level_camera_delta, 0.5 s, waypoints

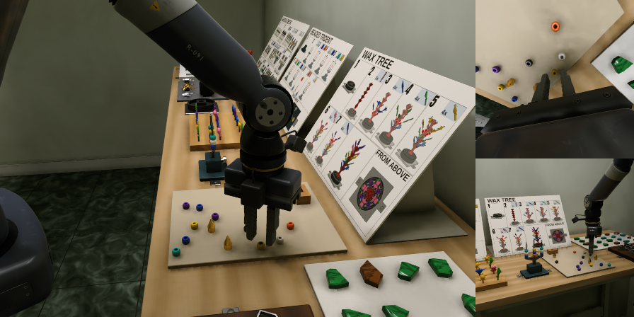R 34 381 513, 0 100 0, 89 0 -46, 24. Base. Camera 420, 0 43 90, 100 1 0

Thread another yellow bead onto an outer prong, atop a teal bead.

R500517502500500500500 B500500500
